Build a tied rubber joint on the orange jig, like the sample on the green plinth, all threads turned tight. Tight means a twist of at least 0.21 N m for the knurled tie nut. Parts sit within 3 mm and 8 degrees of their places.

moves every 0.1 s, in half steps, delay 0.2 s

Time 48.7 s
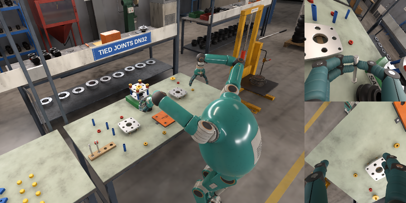C535 R593724639500600500400500493126t500425646i512574647m488574647e665677628 L466745590418553523495454589004t500512629i512491630m488491630e506676513

L553498514477530517500e528478517
L554500511477530517500e528480517
L555500508479530516500
L555502508480528518500
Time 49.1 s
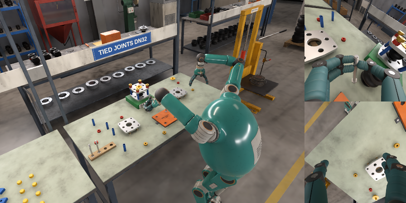C535 R593724639500600500400500493126t500425646i512574647m488574647e665677628 L477745593419547534521471593004t500512629i512491630m488491630e511672516

L553502509481528520500
L550502509484528520500
L545500507488524520500
L532500505493516516500
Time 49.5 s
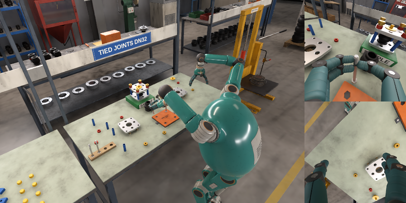C535 R593724639500600500400500493126t500425646i512574647m488574647e665677628 L489745596421542544544490589004t500512629i512491630m488491630e517668520

L520502503496510509500
L510500501497506504500
L504500500
L501500502500502500500
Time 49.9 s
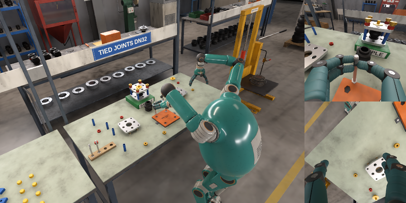C535 R593724639500600500400500493126t500425646i512574647m488574647e665677628 L495745597422536551555499584004t500512629i512491630m488491630e521668522

L501500502
hold
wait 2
L496500500501482502500
L491500500500464500500
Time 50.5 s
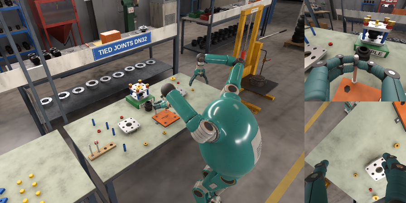C535 R593724639500600500400500493126t500425646i512574647m488574647e665677628 L496745597423536552556499583004t500512629i512491630m488491630e521667522

L494502501498464501500
L496502500498472501500
L497502499500482500500
L497500499
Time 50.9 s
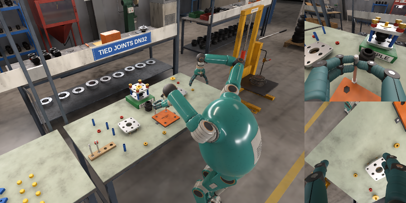C535 R593724639500600500400500493126t500425646i512574647m488574647e665677628 L494745597414536536539500592004t500512629i512491630m488491630e525671527

L498498501500498500500
L498500501500498500500
hold
hold
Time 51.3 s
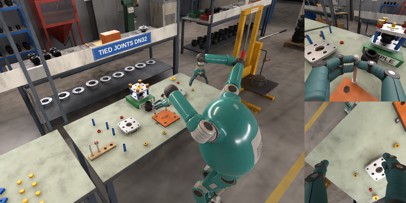C535 R593724639500600500400500493126t500425646i512574647m488574647e665677628 L494745596411536529531500595004t500512629i512491630m488491630e526673529

hold
L501500497500502491500
L499500494499502482500e483480482
L494500490497504474500
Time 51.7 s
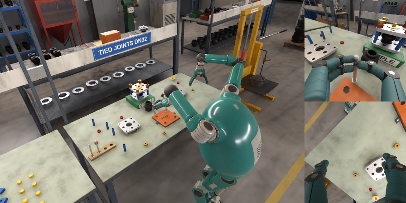C535 R593724639500600500400500493126t500425646i512574647m488574647e665677628 L494745597411537529531499595004t500512629i512491630m488491630e526674529

L492502486496504468500
L490498487497504465500
L493502488498506464500
L495502491500506470500
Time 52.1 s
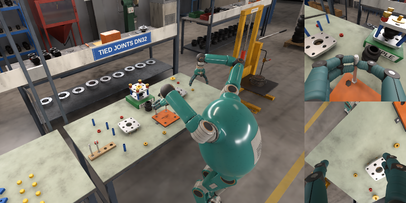C535 R593723639500600500400500493126t500425646i512574647m488574647e665677628 L493746594422554530532495594004t500512629i512491630m488491630e520669523

L496502493500502479500t500494498
L497508495499502489500
L495512498499502494500
L494512501
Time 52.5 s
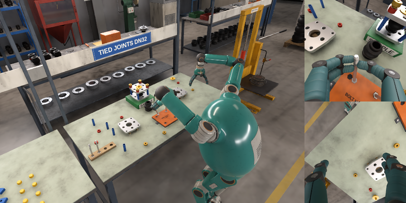C535 R593724639500600500400500493126t500425646i512574647m488574647e665677628 L492747592434568532533489594004t500512629i512491630m488491630e512667514

L492508502
L498504501501498506500
L508502498504498511500
L516502496507500517500
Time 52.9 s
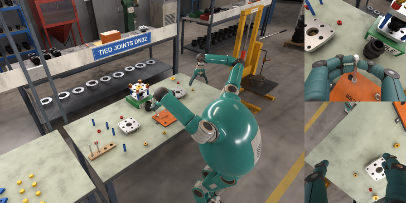C535 R593724639500600500400500493126t500425646i512574647m488574647e665677628 L490750592435570532534489593004t500512629i512491630m488491630e510669514

L519504494506500519500
L521506493507500521500e528500526
L523510492507500521500
L520512491505500518500
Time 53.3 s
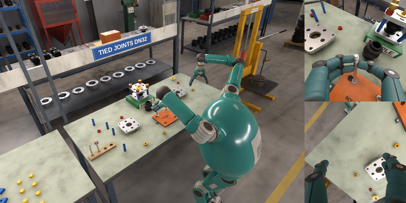C535 R593724639500600500400500493126t500425646i512574647m488574647e665677628 L493749592427559534535489593004t500512629i512491630m488491630e513668517

L515514494505500513500
L507510496502500508500
hold
L502508499
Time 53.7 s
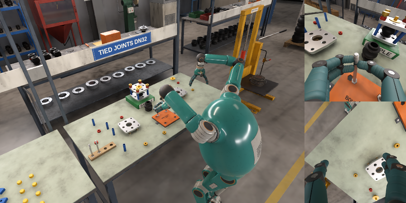C535 R593724639500600500400500493126t500425646i512574647m488574647e665677628 L497749591420547537537489592004t500512629i512491630m488491630e518669521

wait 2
L501480502498500501500
L498458505497498504500
L489464517496492514500
L484492529493488520500
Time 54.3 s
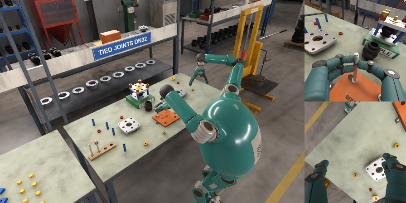C535 R593724639500600500400500493126t500425646i512574647m488574647e665677628 L497748590420547537537490592004t500512629i512491630m488491630e519669521

L488510527493488520500
L492512518496492514500
L495508507
L497502502499500503500
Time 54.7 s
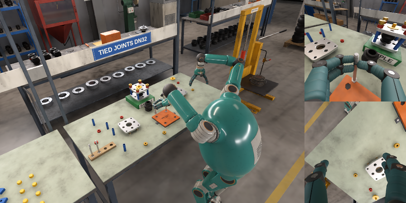C535 R593724639500600500400500493126t500425646i512574647m488574647e665677628 L494744595413539529531498595004t500512629i512491630m488491630e525671527

L498502501499500503500
hold
hold
hold
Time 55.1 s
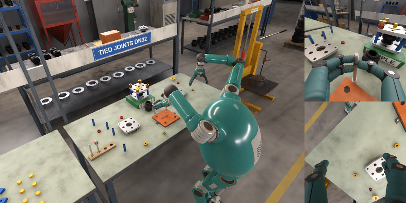C535 R593723639500600500400500493126t500425646i512574647m488574647e665677628 L493745596411536527529500596004t500512629i512491630m488491630e526674529

hold
L498500485500488500500
L497500470500476500500
L496502459500468500500
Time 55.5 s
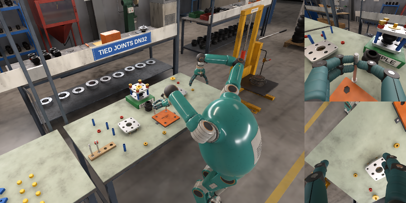C535 R593724639500600500400500493126t500425646i512574647m488574647e665677628 L493745596410536526528500596004t500512629i512491630m488491630e526674529

L494502456500466500500
L494502464500472500500
L497500479500482500500
L499500489500490500500
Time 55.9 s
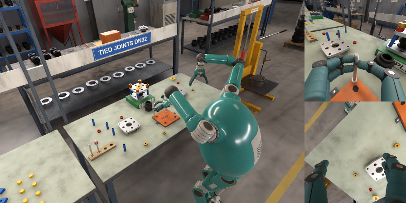C535 R593724639500600500400500493126t500425646i512574647m488574647e665677628 L492745587407536506506499600004t500512629i512491630m488491630e527676530

L499500494500494500500
Le506498503
hold
L500500500
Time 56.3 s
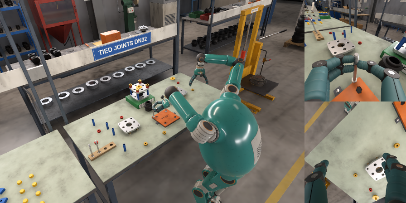C535 R593724639500600500400500493126t500425646i512574647m488574647e665677628 L492745584407536499498499600004t500512629i512491630m488491630e527677531

hold
hold
L503500514499512498500
L508500530500524500500
L509498541500532500500
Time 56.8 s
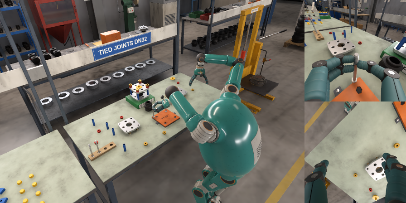C535 R593724639500600500400500493126t500425646i512574647m488574647e665677628 L492745584407536500499499600004t500512629i512491630m488491630e528677531

L508500544500536500500
L505500534500530500500
L503500521500518500500
L501498511500510500500
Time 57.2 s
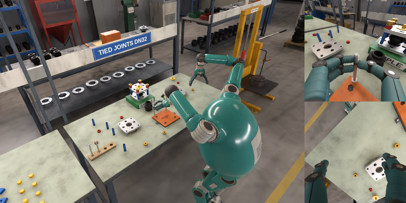C535 R593724639500600500400500493126t500425646i512574647m488574647e665677628 L494745594409536521523500597004t500512629i512491630m488491630e527675530

L501500506
L499500503500502500500
hold
L500500500
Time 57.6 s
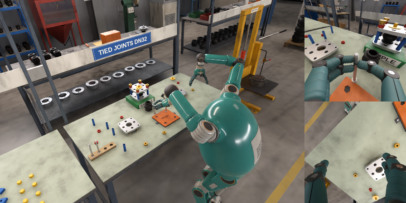C535 R593724639500600500400500493126t500425646i512574647m488574647e665677628 L494745596411536527529500596004t500512629i512491630m488491630e527674529

hold
Lt500494497i500507496m500506498
hold
hold
L498500497500502491500
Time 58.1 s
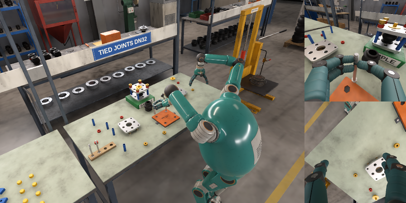C535 R593724639500600500400500493126t500425646i512574647m488574647e665677628 L494745596411536528529500596004t500512629i512491630m488491630e526674529

L499502494500502479500
L496504489499502469500
L493506488498504463500
L492506486498504463500
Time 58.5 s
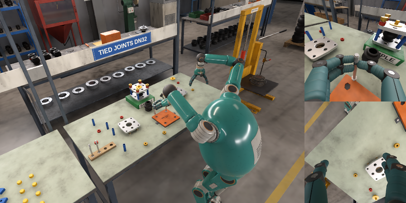C535 R593724639500600500400500493126t500425646i512574647m488574647e665677628 L494746595415545528530497595004t500512629i512491630m488491631e524672527

L493506488498504464500
L495506491499502473500
L495506496499502482500
L496510500
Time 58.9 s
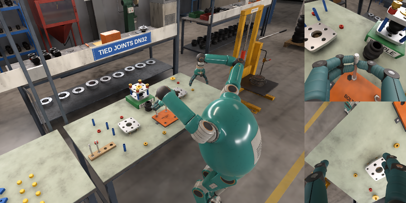C535 R593724639500600500400500493126t500425646i512574647m488574647e665677628 L492748592431566530531490595004t500512629i512491630m488491631e514669517

L494512501
L496510500501500502500
L500506500501500506500
L510506497504500511500e518496515
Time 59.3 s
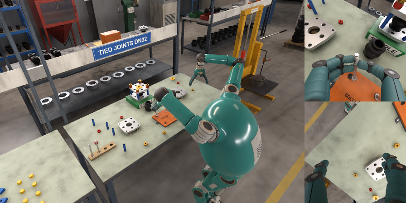C535 R593724639500600500400500493126t500425646i512574647m488574647e665677628 L491750592435570530531489594004t500512629i512491630m488491631e511670515

L518506495506500519500
L523510492506500524500
L525514491507500526500
L521514493507500521500
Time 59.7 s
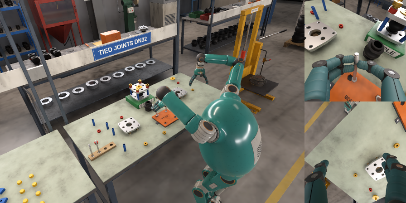C535 R593724639500600500400500493126t500425646i512574647m488574647e665677628 L493750592427561532532489594004t500512629i512491630m488491631e514669517

L517510493506500515500
L510508494502500508500
L503506498500500504500
Lt500493496i500505498m500505497
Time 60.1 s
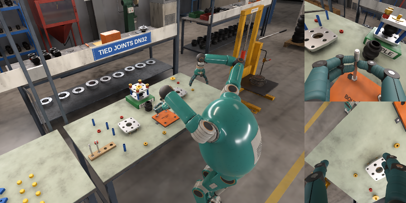C535 R593724639500600500400500493126t500425646i512574647m488574647e665677628 L497751590420549535534488593004t500512630i512491630m488492630e518671522

hold
hold
L505504502497500506500
L511504503495500512500
L515504506493500513500
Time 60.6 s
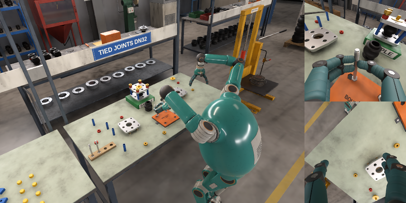C535 R593724639500600500400500493126t500425646i512574647m488574647e665677628 L497751590419548535534488593004t500512630i512491630m488492630e519671523

L513504507493500513500
L510504506493500513500
L508502502495500512500
L505502502
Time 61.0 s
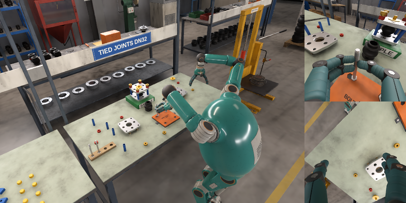C535 R593724639500600500400500493126t500425646i512574647m488574647e665677628 L499750592415542534535495594003t500512630i512492630m488492630e523673527

L501502502499500503500
L500502500
hold
hold
